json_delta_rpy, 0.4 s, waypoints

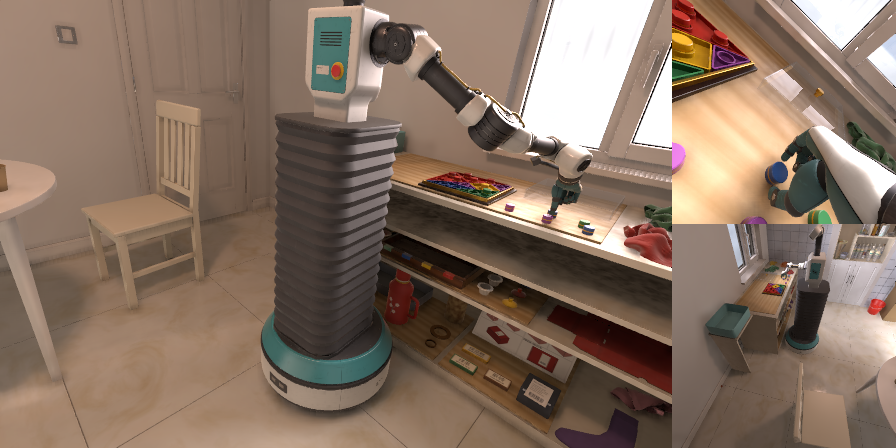R 417 -617 836, 2 0 -100, 100 3 2, 25, tips 15 19 124, 15 75 126, 6 43 74, -10 40 66, -21 39 59. Base. Camera -940 -750 1215, 72 57 -40, 65 -76 7

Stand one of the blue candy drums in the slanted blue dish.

{"arm": {"position": {"x": 0.2, "y": 1.1, "z": 0.8}, "grip": 0.20, "thumb": {"thumb_x": 0.0, "thumb_y": 5.0, "thumb_z": 0.0}, "index": {"index_x": 0.0, "index_y": -7.0, "index_z": -1.0}, "middle": {"middle_x": 0.0, "middle_y": 0.1, "middle_z": 0.3}, "ring": {"ring_x": -0.1, "ring_y": 0.0, "ring_z": -0.2}, "little": {"little_x": 0.5, "little_y": 0.0, "little_z": -0.1}}, "base": {"forward": 0.0, "left": 0.1, "turn_left": 0.0}}
